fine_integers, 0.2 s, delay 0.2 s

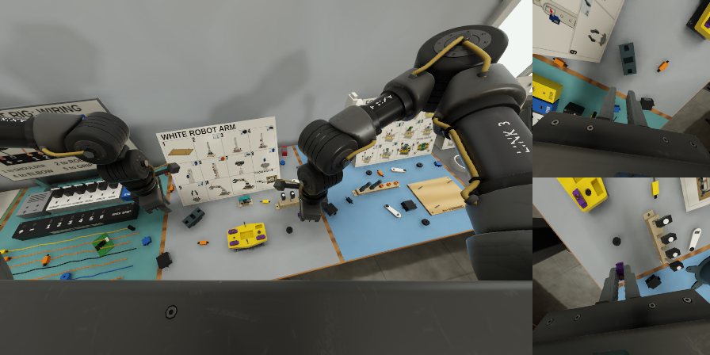R 351 -116 953, 0 0 -100, 100 -4 0, 11. L 378 325 947, 0 0 -100, -89 -46 0, 19. Base. Head 0 55. Camera 122 0 1475, 57 0 -82, 0 -100 0
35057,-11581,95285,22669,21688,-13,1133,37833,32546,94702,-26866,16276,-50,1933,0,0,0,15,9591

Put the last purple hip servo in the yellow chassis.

34447,-112,95142,20219,24059,24,33,37830,32553,94687,-26869,16277,-54,1933,-10,0,-2,17,9590
